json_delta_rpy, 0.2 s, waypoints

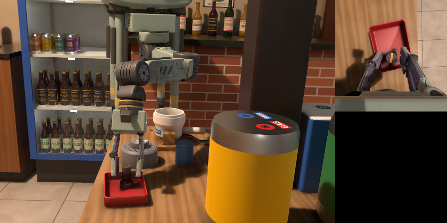R 951 -235 52, 37 -12 -92, -31 -95 0, 46. Camera 1733 -359 427, -93 27 -27, 27 96 3

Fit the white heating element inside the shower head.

{"arm": {"position": {"x": -0.5, "y": 0.0, "z": 5.1}, "grip": 0.39}}
